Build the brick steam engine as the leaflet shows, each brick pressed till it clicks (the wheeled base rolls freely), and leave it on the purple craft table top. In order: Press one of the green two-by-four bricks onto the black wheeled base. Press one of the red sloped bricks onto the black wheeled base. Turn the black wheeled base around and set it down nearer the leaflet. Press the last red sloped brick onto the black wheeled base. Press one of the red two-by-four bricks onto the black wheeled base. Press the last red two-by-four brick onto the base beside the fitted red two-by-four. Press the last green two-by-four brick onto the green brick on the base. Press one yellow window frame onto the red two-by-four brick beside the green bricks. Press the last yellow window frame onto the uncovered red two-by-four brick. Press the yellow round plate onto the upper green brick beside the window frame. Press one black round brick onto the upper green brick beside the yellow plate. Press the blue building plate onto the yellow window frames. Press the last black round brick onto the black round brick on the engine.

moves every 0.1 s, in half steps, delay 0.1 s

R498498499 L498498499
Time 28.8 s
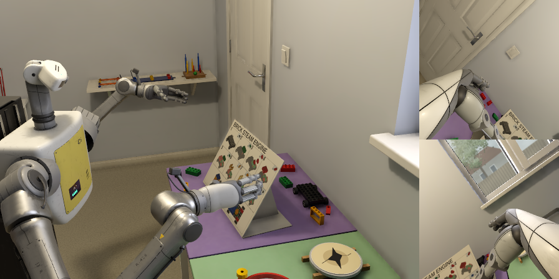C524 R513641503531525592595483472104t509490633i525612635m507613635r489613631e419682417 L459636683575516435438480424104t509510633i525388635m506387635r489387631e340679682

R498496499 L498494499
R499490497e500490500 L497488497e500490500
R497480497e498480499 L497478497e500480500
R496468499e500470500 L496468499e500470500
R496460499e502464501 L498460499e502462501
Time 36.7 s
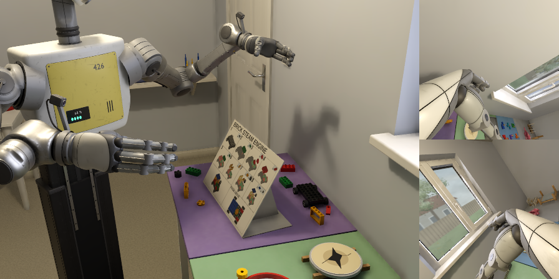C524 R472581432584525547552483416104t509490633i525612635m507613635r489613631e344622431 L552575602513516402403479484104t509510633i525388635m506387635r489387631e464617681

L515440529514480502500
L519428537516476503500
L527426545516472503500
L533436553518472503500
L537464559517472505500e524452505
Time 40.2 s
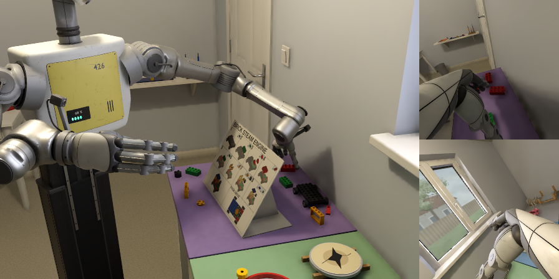C524 R472581432584525547552483416104t509490633i525612635m507613635r489613631e344621432 L577694636534593511533499406104t509510633i525388635m506387635r489387631e511609656

L498504501500498500500
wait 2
L498498499
hold
L496496501
hold
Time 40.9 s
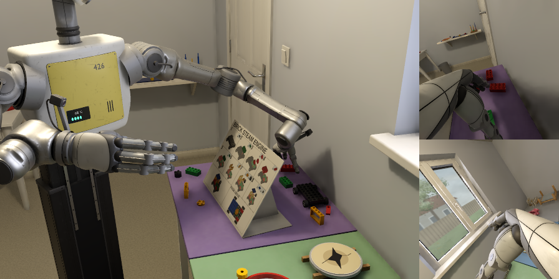C524 R472581432584525547552483416104t509490633i525612635m507613635r489613631e344622432 L577697636532594511536499407104t509510633i525388635m506387635r489387631e511611654

hold
hold
Le507492496
Le521470493
L498496499e530454490
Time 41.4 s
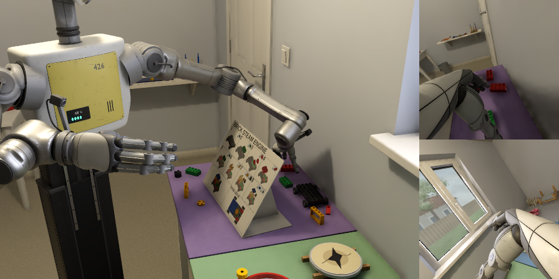C524 R472580432584525547552483416104t509490633i525612635m507613635r489613631e344621431 L576697636532594511536499407104t509510633i525388635m506387635r489387631e511611654

Le537452481
Le532450482
Le531458478
Le527462479
Le528462475
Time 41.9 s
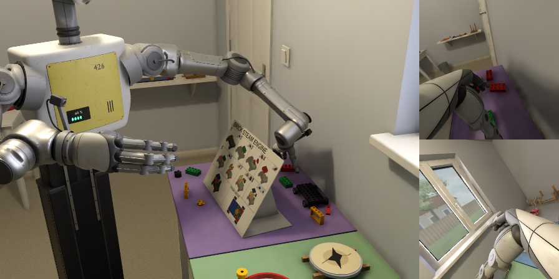C524 R472580432585525547552483416104t509490633i525612635m507613635r489613631e344622431 L577697636533594512536499407104t509510633i525388635m506387635r489387631e519598650

Le526464474
Le524468474
Le522472473
Le520476474
Le514482481
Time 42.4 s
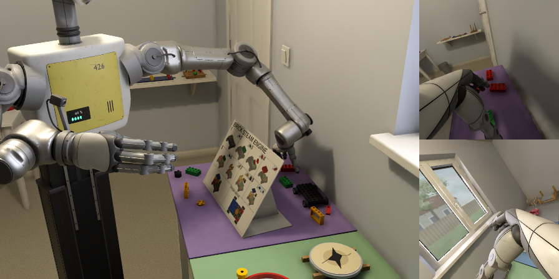C524 R472580432585525547552483416104t509490633i525612635m507613635r489613631e344622431 L577697636533594511536499407104t509510633i525388635m506387635r489387631e526588644

hold
hold
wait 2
Li499500500m500505500r500501500
Li496500500m499530495r499519501
Li494500500m499557473r499551488
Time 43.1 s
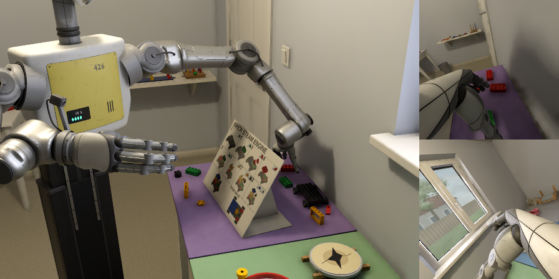C524 R472580432584525547552483416104t509490633i525612635m507613635r489613631e344622431 L577697636532594511536499407104t509510633i525388635m506389635r489387631e527586642

Li493500500m500553455r500565456
Lm501529455r501544447
Lr502515461
hold
Lm500501497r501500493
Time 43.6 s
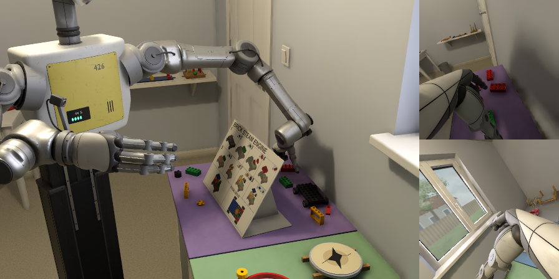C524 R472580432584525547552483416104t509490633i525612635m507613635r489613631e344622431 L577697636532594511536499407074t509510633i517388634m507452584r489457579e527586642

Lt500498501i500502501r500499495
L490488507t501494501i500509502
L477474521t502491500i500509501
L469452520501500498500t502490500
L468430511504502495500t501493500i500503499
